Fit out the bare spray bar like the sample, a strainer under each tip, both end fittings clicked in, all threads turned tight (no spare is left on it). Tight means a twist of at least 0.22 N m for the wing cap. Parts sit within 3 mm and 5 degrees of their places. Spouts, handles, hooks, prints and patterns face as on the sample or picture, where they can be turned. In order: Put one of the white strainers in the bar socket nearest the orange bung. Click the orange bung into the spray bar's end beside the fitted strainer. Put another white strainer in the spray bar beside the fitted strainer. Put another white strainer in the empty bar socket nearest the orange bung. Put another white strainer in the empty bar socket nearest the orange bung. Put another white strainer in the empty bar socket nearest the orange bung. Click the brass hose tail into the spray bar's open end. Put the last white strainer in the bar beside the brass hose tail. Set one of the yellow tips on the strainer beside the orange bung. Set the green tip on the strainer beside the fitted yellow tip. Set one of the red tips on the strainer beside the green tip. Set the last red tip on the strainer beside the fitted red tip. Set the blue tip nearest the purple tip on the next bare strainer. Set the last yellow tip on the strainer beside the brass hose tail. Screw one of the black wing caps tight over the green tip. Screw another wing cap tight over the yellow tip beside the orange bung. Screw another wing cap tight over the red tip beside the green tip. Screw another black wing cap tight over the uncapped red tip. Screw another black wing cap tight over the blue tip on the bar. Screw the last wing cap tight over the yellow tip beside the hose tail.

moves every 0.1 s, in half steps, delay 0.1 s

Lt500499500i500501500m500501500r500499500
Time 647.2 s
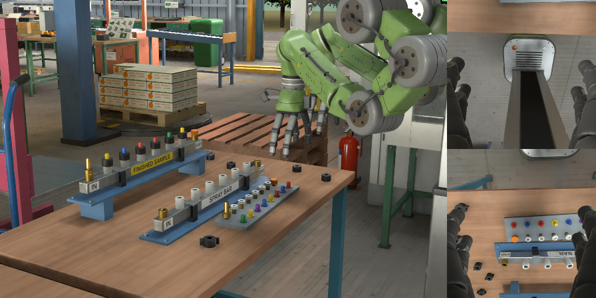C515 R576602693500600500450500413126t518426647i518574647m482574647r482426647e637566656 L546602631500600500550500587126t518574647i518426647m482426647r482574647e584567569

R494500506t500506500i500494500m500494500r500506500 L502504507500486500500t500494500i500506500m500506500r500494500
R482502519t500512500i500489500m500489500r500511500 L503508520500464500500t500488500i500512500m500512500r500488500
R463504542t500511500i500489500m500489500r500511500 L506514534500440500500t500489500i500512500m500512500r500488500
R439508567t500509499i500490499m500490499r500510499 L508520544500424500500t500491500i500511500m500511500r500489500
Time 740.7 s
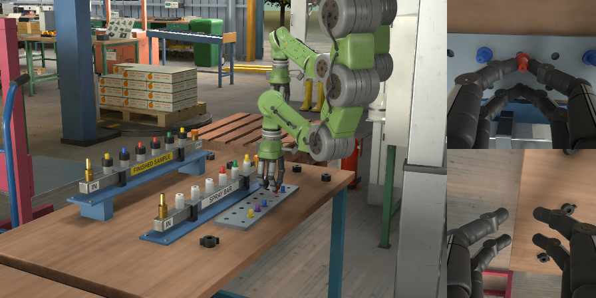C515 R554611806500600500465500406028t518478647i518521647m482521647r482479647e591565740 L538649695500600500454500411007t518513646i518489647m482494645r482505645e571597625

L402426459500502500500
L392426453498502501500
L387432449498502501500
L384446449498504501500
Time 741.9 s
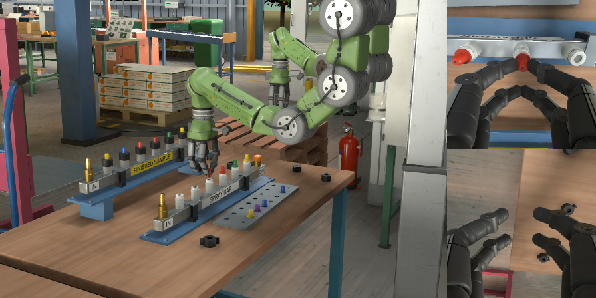C515 R554611806500600500465500406028t518478647i518521647m482521647r482479647e591565740 L487630674500600500450500413007t518512646i518489647m482494645r482505645e549588632

hold
L500506500
L500514500
L502518499
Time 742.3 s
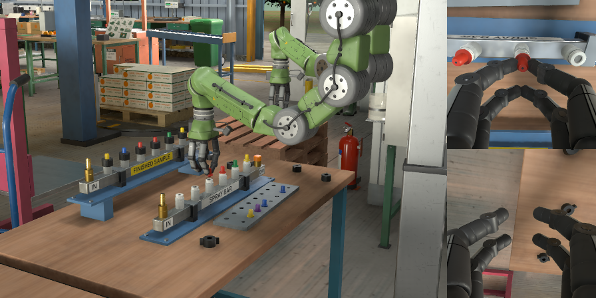C515 R554611806500600500465500406028t518478647i518521647m482521647r482479647e591565740 L487631674500600500450500413007t518512646i518489647m482494645r482505645e549588632

L502516499
hold
L500502497
L502502496
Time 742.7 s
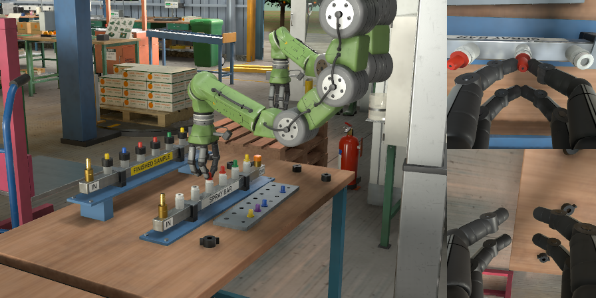C515 R554611806500600500465500406028t518478647i518521647m482521647r482479647e591565740 L488634674500600500450500413007t518513646i518489647m482494645r482505645e550589632

hold
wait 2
L500500497t500490496i500515493m500512494r500488494
Lt500496499i500506498m500505498r500495498
Lt500501500i500499500m500499500r500501500
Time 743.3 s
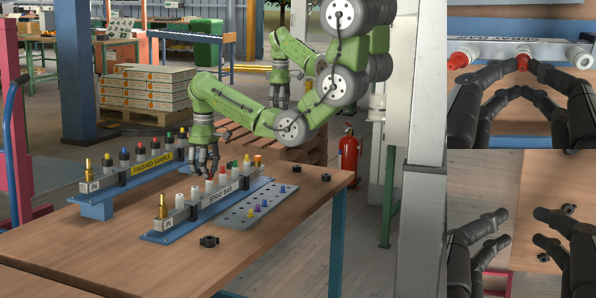C515 R554611806500600500465500406028t518478647i518521647m482521647r482479647e591565741 L488634674500600500450500413007t518513646i518489647m482494645r482505645e550589632

L502498496t500501500m500499500
Lt500502500i500498500m500498500r500501500
Lt500502500i500498500m500498500r500502500
Lt500504500i500495500m500495500r500505500
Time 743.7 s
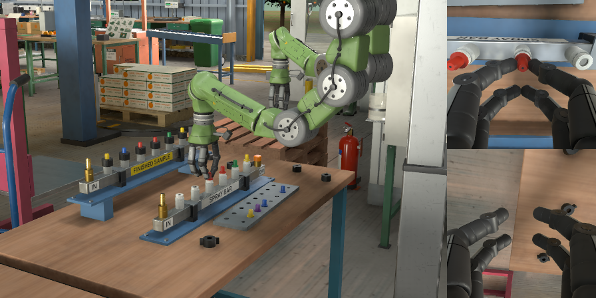C515 R554611806500600500465500406028t518478647i518521647m482521647r482479647e591565740 L488634674500600500450500413012t518515647i518487647m482492646r482507646e550589632

Lt500509500i500490500m500487501r500514501
Lt500507500i500492500
Lt500503500m500491501
Lr500505500
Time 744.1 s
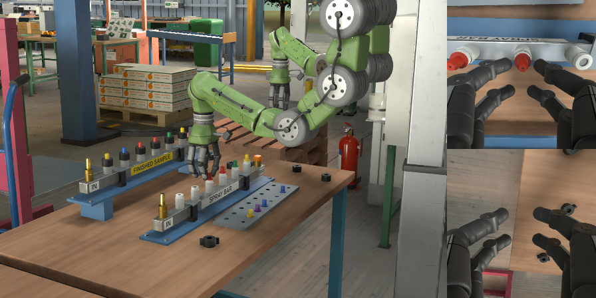C515 R554611806500600500465500406028t518478647i518521647m482521647r482479647e591565740 L488634674500600500450500413028t518523647i518479647m482481647r482519647e550589632

L500494497m500498500
L500484497
L504474499
L513468498
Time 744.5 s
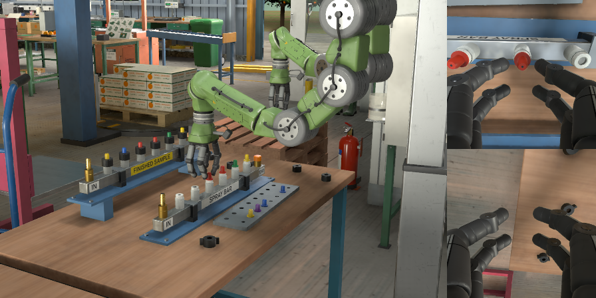C515 R554611806500600500465500406028t518478647i518521647m482521647r482479647e591565740 L487631674500600500450500413028t518522647i518478647m482478647r482522647e549588632

L535474496
L575488496500498500500
L606512498500496500500
Re498502501 L618542497e581526454
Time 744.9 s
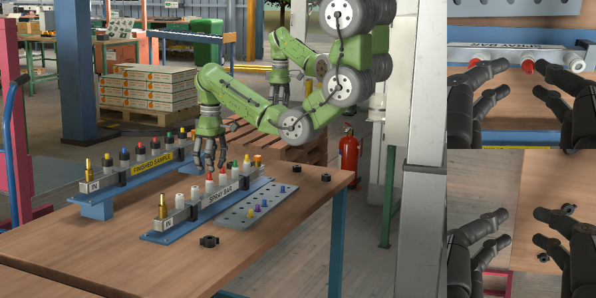C515 R554611806500600500465500406028t518478647i518521647m482521647r482479647e591565741 L495628674500600500451500413028t518522647i518478647m482478647r482523647e555588630

L618566497500496497500
L608576497
L588568497
L562550496500498500500
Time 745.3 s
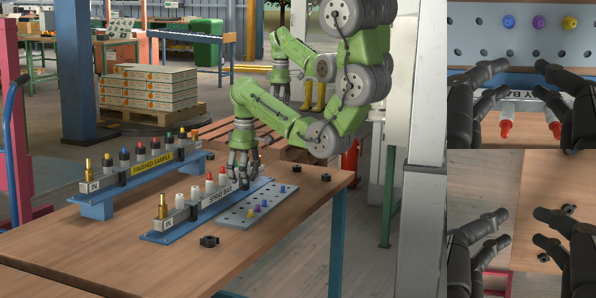C515 R554610806500600500465500406028t518478647i518521647m482521647r482479647e591565741 L519639674500600500453500412028t518522647i518478647m482478647r482523647e571595619

L538528497
L516512498
L504502499502500499500
hold
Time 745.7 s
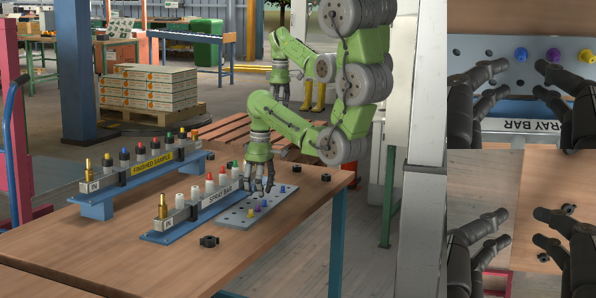C515 R554611806500600500465500406028t518478647i518521647m482521647r482479647e591565741 L528647674500600500454499411028t518522647i518478647m482478647r482523647e576597614

hold
L500516497t500495500i500506500m500505500r500495500
L502530499
L502534499t500495500i500506500m500505500r500495500
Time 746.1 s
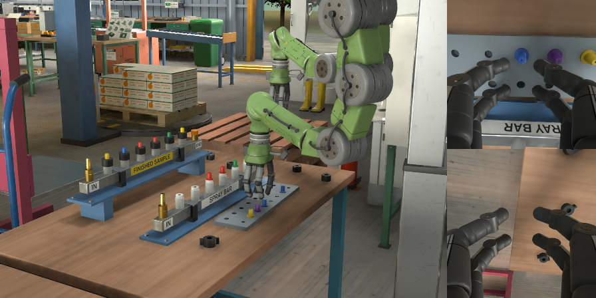C515 R554611806500600500465500406028t518478647i518521647m482521647r482479647e591565741 L528649674500600500454500411023t518520647i518480647m482480647r482521647e576597614

L502528499t500495500i500506500m500506500r500495500
L500516497t500495500i500506500m500506500r500495500
Lt500495500i500506500m500506500r500495500
Lt500495500i500506500m500506500r500495500
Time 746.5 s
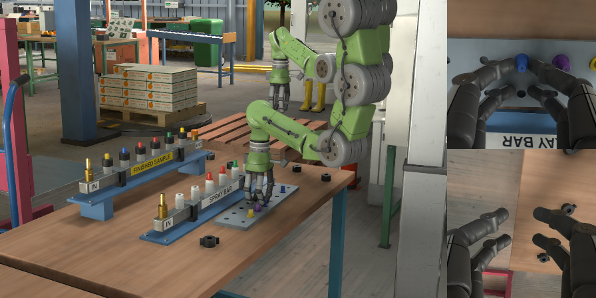C515 R554611806500600500465500406028t518478647i518521647m482521647r482479647e591565741 L528654674500600500454500411010t518513647i518487647m482487647r482514647e576598614

Lt500500499i500501499m500506500r500495500
Lm500506500r500494500
Lm500505500r500494500
Lr500494500
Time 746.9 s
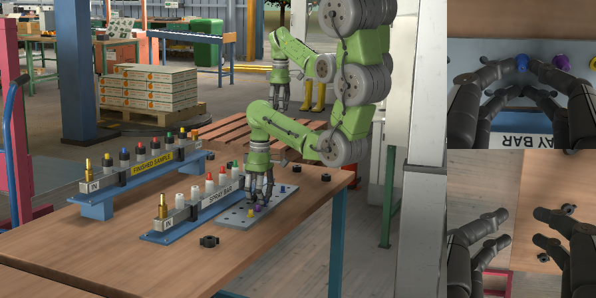C515 R554611806500600500465500406028t518478647i518521647m482521647r482479647e591565741 L528654674500600500454500411011t518514646i518487647m482493647r482509647e576598614

Lt500495499i500508497m500506497r500494497
Lt500491497i500514494m500512493r500489493
Lt500488495i500518492m500517490r500485491
hold
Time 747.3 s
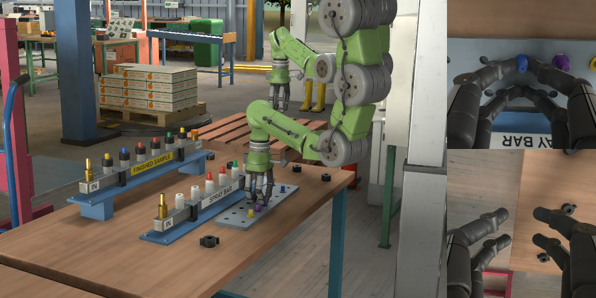C515 R554611806500600500465500406028t518478647i518521647m482521647r482479647e591565741 L528654674500600500454500411008t518513646i518489646m482495646r482506646e576598614

hold
L500494497
L500486497
L498476497
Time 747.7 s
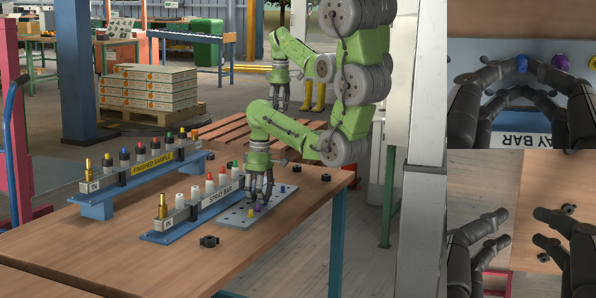C515 R554611806500600500465500406028t518478647i518521647m482521647r482479647e591565741 L528653674500600500454500411007t518512646i518489646m482496646r482506646e576598614

L487464492
L457448482
L427436472500502500500
L405428466
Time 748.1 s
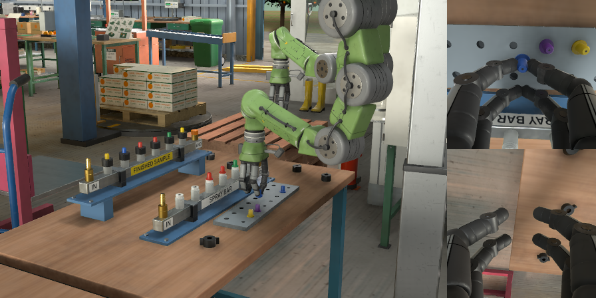C515 R554611806500600500465500406028t518478647i518521647m482521647r482479647e591565741 L522644672500600500454500411007t518512646i518489646m482496646r482506646e575597615

L394424462500502500500
L388430461500504500500
L387446459
L386474458498502501500
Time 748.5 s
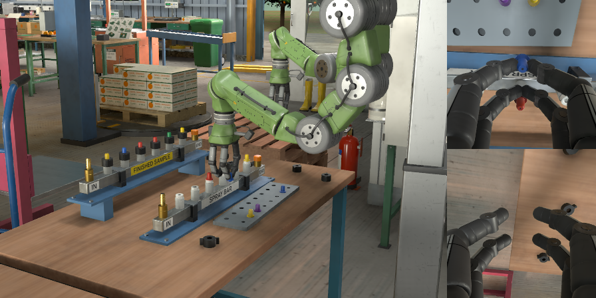C515 R554611806500600500465500406028t518478647i518521647m482521647r482479647e591565741 L497629663501600501452501412007t518512646i518489646m482496646r482506646e559589624

L393500460498502501500
L420512470
L450510480500502503500
L477504490
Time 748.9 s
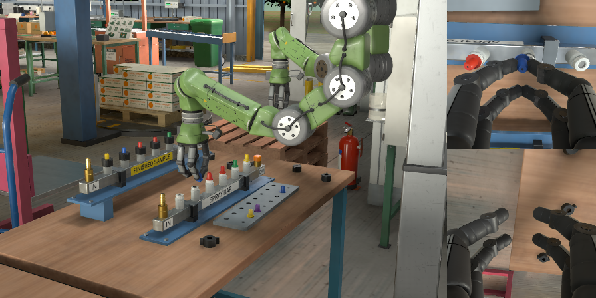C515 R554611806500600500465500406028t518478647i518521647m482521647r482479647e591565741 L480629657501600500451501413007t518512646i518489646m482496646r482506646e548587626

hold
hold
hold
hold
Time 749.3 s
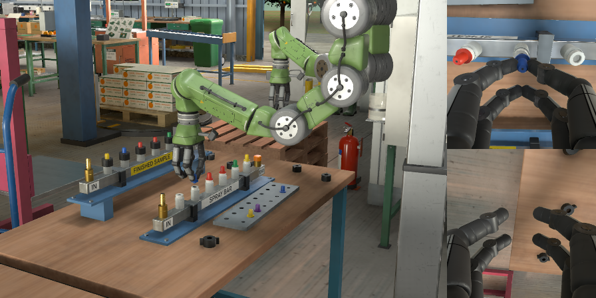C515 R554610806500600500465500406028t518478647i518521647m482521647r482479647e591565740 L478630657500600500450500413007t518512646i518489646m482496646r482506646e546587626

hold
L502508499
L502516499
L502518499
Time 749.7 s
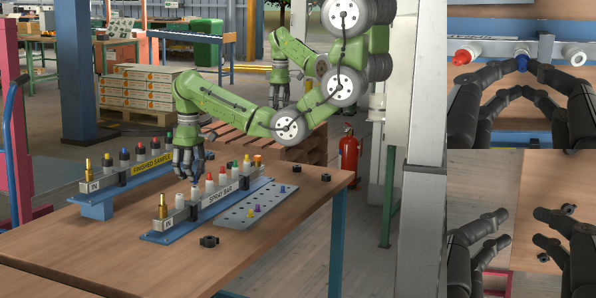C515 R554611806500600500465500406028t518478647i518521647m482521647r482479647e591565741 L478632657500600500450500413007t518512646i518489646m482496646r482506646e546587626

L502516499
L502510499
hold
hold
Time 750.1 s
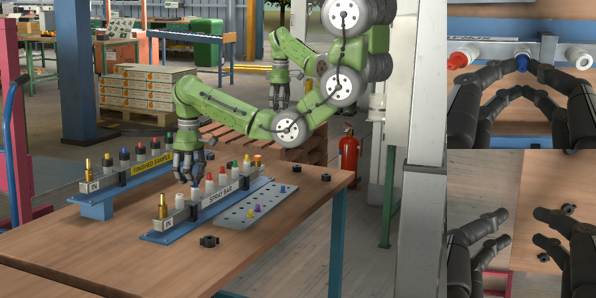C515 R554611806500600500465500406028t518478647i518521647m482521647r482479647e591565741 L478634657500600500450500413007t518512646i518489646m482496646r482506646e547588626

hold
Lt500491497i500512496m500512495r500489495
L500498497t500497499i500504499m500504499r500496499
Lt500501500i500499500m500499500r500501500
Lt500501500r500501500
Lt500502499i500499499m500499499r500502499
Lt500502500i500498500m500498500r500502500
Lt500506500i500494500m500493500r500507500
Lt500509500i500491500m500485500r500513500
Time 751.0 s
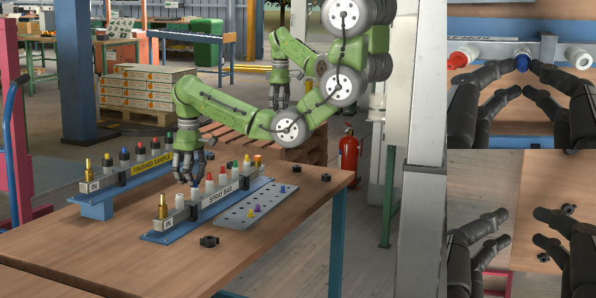C515 R554611806500600500465500406028t518478647i518521647m482521647r482479647e591565741 L478634657500600500450500413015t518516646i518485646m482492646r482511646e547588626

Lt500507500m500486500
Lt500503500r500508500
L502496499
L502486499
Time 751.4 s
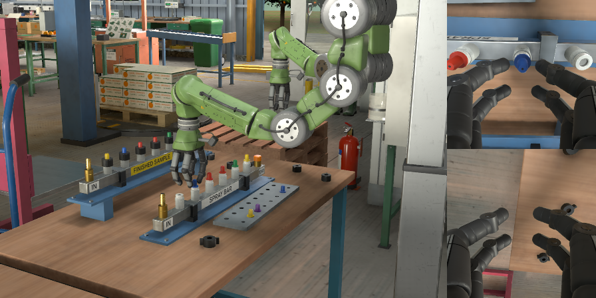C515 R554611806500600500465500406028t518478647i518521647m482521647r482479647e591565741 L478634657500600500450500413029t518523646i518478646m482479646r482522646e547588626

L503476498
L510470497
L524470495
L560484490500498500500
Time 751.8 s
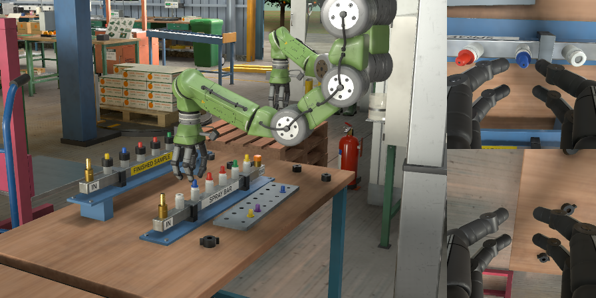C515 R554611806500600500465500406028t518478647i518521647m482521647r482479647e591565741 L479629657500600500450500413029t518523646i518478646m482478646r482522646e547587626

L595506486
L614536485499496498500
L616562485
L608576487
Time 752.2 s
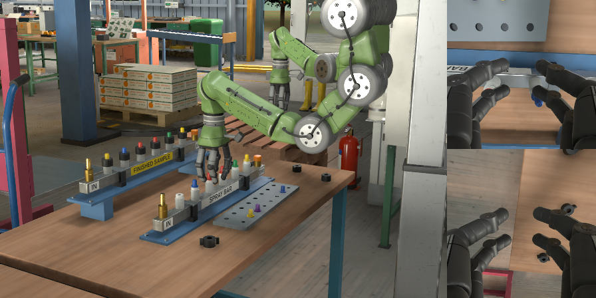C515 R554610806500600500465500406028t518478647i518521647m482521647r482479647e591565741 L498632655500600500452500412029t518523646i518478646m482478646r482522646e561590621

L593572488502498499500
L567554490502496499500
L542534493
L520516497
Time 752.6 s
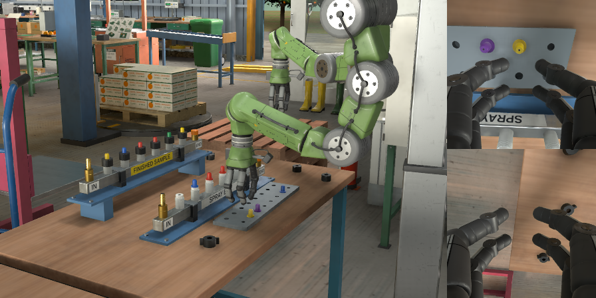C515 R554611806500600500465500406028t518478647i518521647m482521647r482479647e591565741 L515645653500600500454500411029t518523646i518478646m482478646r482522646e578596612

hold
hold
hold
L500516497t500496500i500504500m500504500r500496500
L500530497
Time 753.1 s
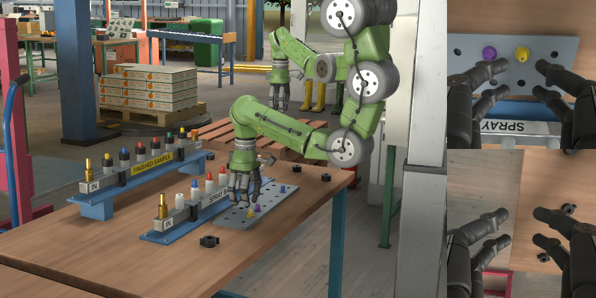C515 R554611806500600500465500406028t518478647i518521647m482521647r482479647e591565741 L517647653500600500454500411029t518523646i518478646m482478646r482522646e580597611

L500534497t500496500i500504500m500504500
L500528497t500496500i500504500m500504500r500496500
L502518499t500496500i500504500m500504500r500496500
Lt500496500i500504500m500504500
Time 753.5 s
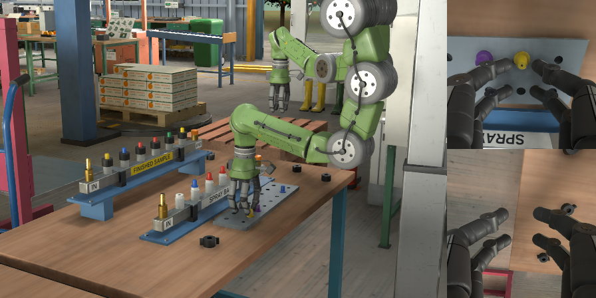C515 R554611806500600500465500406028t518478647i518521647m482521647r482479647e591565741 L517653653501600500454500411020t518518646i518482646m482482646r482518646e581598610

Lt500496500i500504500m500504500r500496500
Lt500496500i500504500m500504500r500496500
Lt500496500i500504500m500504500r500496500
Lt500501500i500499500m500504500r500496500
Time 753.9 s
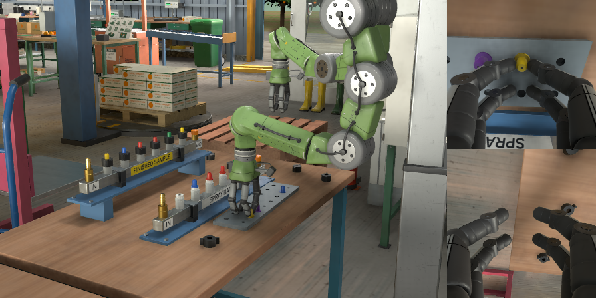C515 R554611806500600500465500406028t518478647i518521647m482521647r482479647e591565741 L517654653500600500454500411010t518513646i518487647m482487646r482513646e581598610

Li500499500m500504500r500496500
Lm500504501r500496501
Lm500504500r500496500
Lm500505500r500495500
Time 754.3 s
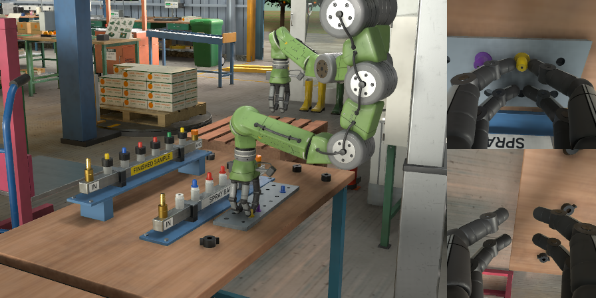C515 R554611806500600500465500406028t518478647i518521647m482521647r482479647e591565741 L517654653500600500454500411012t518514646i518486647m482491647r482509646e581598610

Lt500497499i500506498m500505498r500496498
Lt500492497i500512495m500510495r500490495
Lt500499500i500501500m500502499r500497499
Lt500497499i500504499m500507498r500493498
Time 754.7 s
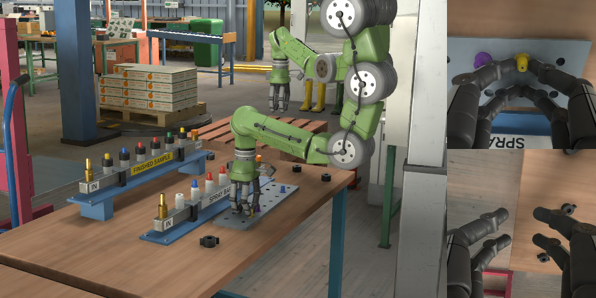C515 R554611806500600500465500406028t518478647i518521647m482521647r482479647e591565741 L517654653500600500454500411009t518513646i518488646m482494646r482506646e581598610

Lt500493497i500510496m500513494r500487495
Lt500489495i500516493m500518491r500483491
hold
Lr500483491
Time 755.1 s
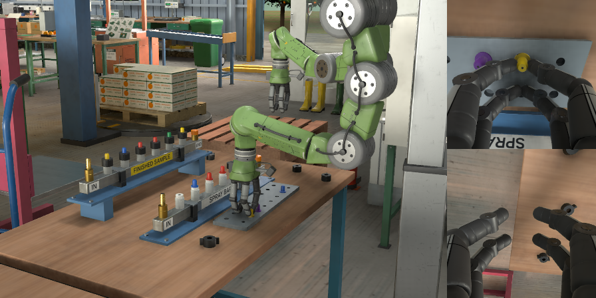C515 R554611806500600500465500406028t518478647i518521647m482521647r482479647e591565741 L517654653500600500454500411008t518512646i518489646m482495647r482506647e581598610

hold
L500498497
L500494497
L500486497
L496474498
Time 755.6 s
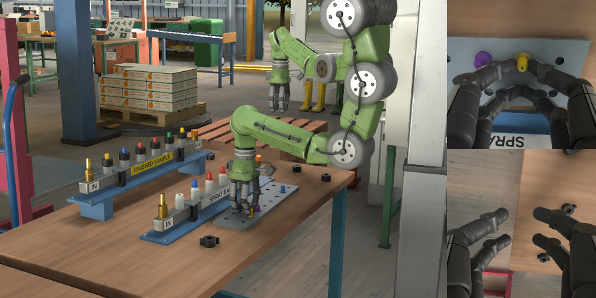C515 R554611806500600500465500406028t518478647i518521647m482521647r482479647e591565741 L517653653500600500454500411007t518512646i518489646m482495647r482505646e581598610

L485460496
L455442496
L424426495500502500500
L402414496
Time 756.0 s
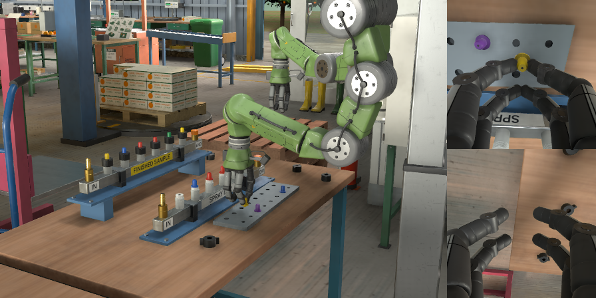C515 R554610806500600500465500406028t518478647i518521647m482521647r482479647e591565741 L508641652500600500453500411007t518512646i518489646m482495647r482505646e573596615

L392412496500502500500
L381424494498504501500
L376446488
L390484463500502500500
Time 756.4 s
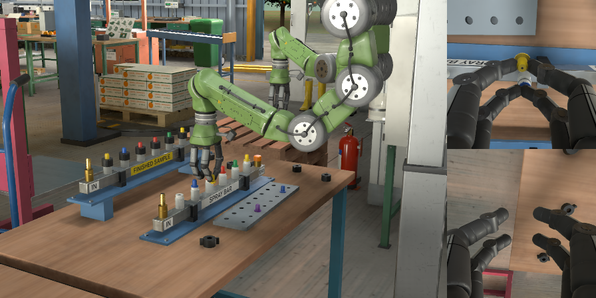C515 R554611806500600500465500406028t518478647i518521647m482521647r482479647e591565741 L487627652500600500452500412007t518512646i518489646m482495647r482505646e557589622

L410516440501502502500
L440526440500502503500
L465520456500502503500
L486510478
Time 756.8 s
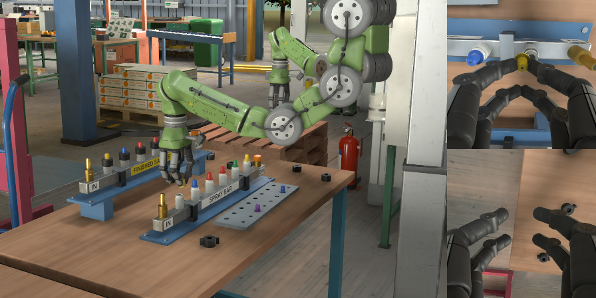C515 R554610806500600500465500406028t518478647i518521647m482521647r482479647e591565740 L469630641501600500450501413007t518512646i518489646m482495647r482505646e541586622

hold
L502500499
hold
hold
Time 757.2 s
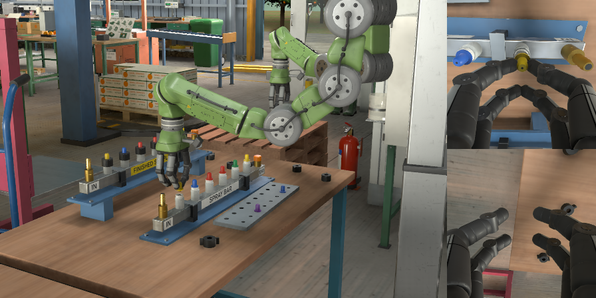C515 R554610806500600500465500406028t518478647i518521647m482521647r482479647e591565741 L468630640500600500450500413007t518512646i518489646m482495647r482505646e541586622

hold
L502506499
L502514499
L502518499
L500516500
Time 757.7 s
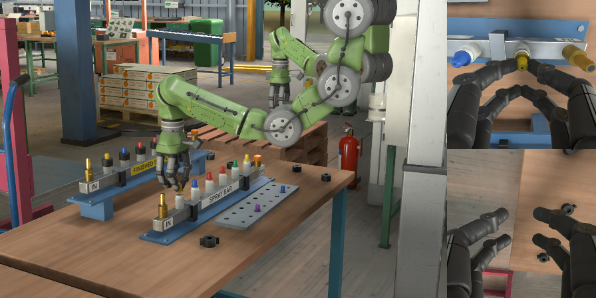C515 R554610806500600500465500406028t518478647i518521647m482521647r482479647e591565741 L468632640500600500450500413007t518512646i518489646m482495647r482505646e541587622

L502510499
hold
hold
Lt500495498i500508497m500509496r500491496
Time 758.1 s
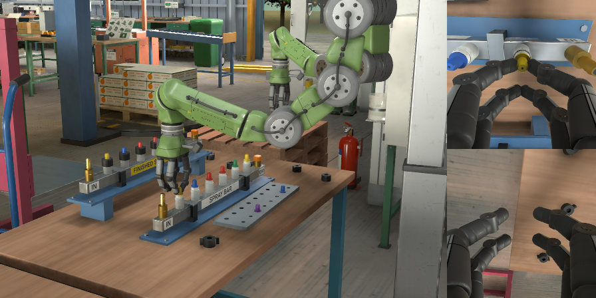C515 R554611806500600500465500406028t518478647i518521647m482521647r482479647e591565741 L468634640500600500450500413007t518512646i518489646m482495647r482505646e541587622

L500500497t501500500i500501500m500501500r500499500
L500498497t500501500i500499500m500499500r500501500
Lt500501500i500498500m500498500r500501500
Lt500502500i500498500r500502500
Lt500503500i500497500m500498500r500502500
